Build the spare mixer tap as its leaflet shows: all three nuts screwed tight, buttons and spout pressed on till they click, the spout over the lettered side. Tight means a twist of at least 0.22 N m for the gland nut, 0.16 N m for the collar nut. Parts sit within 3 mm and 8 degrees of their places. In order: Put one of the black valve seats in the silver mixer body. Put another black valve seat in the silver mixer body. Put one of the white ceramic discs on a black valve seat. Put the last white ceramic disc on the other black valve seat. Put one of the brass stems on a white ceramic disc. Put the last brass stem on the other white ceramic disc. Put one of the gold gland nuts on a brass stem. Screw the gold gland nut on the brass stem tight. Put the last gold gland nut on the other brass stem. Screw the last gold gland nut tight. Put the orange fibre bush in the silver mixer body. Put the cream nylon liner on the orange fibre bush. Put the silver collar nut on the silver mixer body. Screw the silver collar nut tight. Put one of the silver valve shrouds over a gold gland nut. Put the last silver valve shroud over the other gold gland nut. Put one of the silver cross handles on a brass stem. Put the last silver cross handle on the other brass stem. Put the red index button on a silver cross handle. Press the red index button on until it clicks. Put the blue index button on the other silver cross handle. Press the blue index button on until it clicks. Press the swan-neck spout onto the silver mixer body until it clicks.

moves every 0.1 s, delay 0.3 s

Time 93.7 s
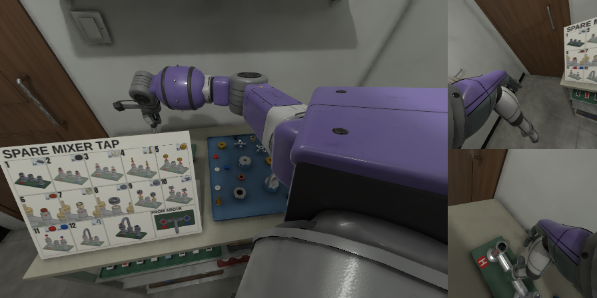C542 R430591375503600494454507588014t517527607i517568608m507543574r490540566e516540345 L394542207500600500586500449096t515512623i521394624m504394625r487393622e425532129 E440543

R524502507501519499500
R525503507501519499500
R527504509501519500500
R528505509500519500500
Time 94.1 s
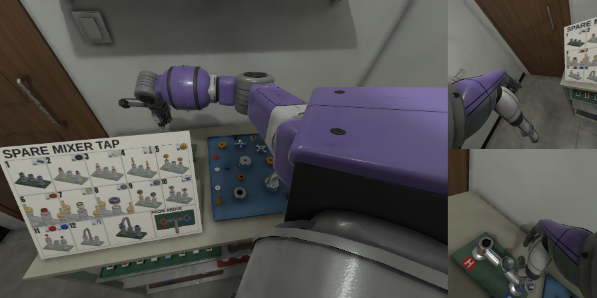C542 R439591378502600494478506597014t517527607i517568608m507543574r490540566e519540345 L394542207500600500586500449096t515512623i521394624m504394625r487393622e425532129 E441543

R531506509500519499500e512498501
R532506509501519499500e511496501
R533506510501519499500e513499500
R534507510501520499500e513501500
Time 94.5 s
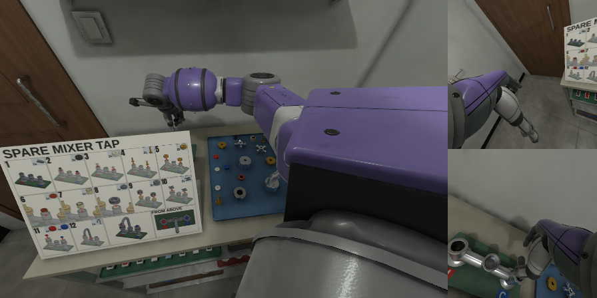C542 R450593381500600494506506600014t517527607i517568608m507543574r490540566e524541346 L394542207500600500586500449096t515512623i521394624m504394625r487393622e425532129 E441543

R534508510500519499500
R533507510500519499500
R534506511501519499500
R533508510501519499500
